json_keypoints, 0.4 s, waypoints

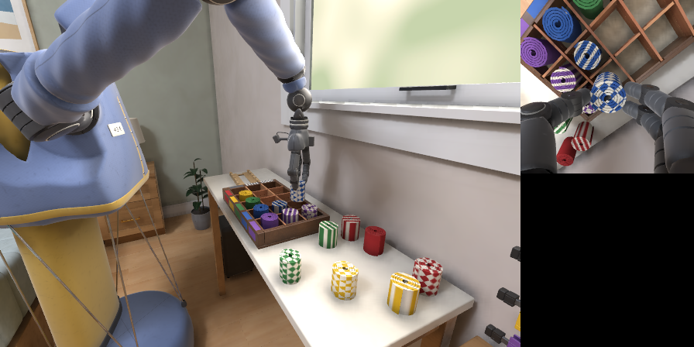R 746 -155 144, -1 -1 -100, 49 87 -1, 45, tips 0 -34 176, 15 33 178, -15 34 177. Base. Camera 531 -929 434, 11 94 -31, 99 -12 -3
{"arm": {"points": [746.8, -154.2, 264.1, 730.1, -183.4, 144.4, 762.2, -126.6, 143.8], "thumb": [0.0, -34.1, 176.3], "index": [15.2, 33.3, 177.9], "middle": [-15.2, 34.0, 177.4]}, "base": [0.0, 0.0, 0.000]}

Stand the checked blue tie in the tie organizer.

{"arm": {"points": [749.7, -150.0, 252.3, 737.4, -172.1, 132.3, 762.4, -128.1, 132.4], "thumb": [0.0, -23.2, 173.8], "index": [15.2, 24.9, 176.3], "middle": [-15.2, 25.8, 175.9]}, "base": [0.0, 0.4, 0.000]}
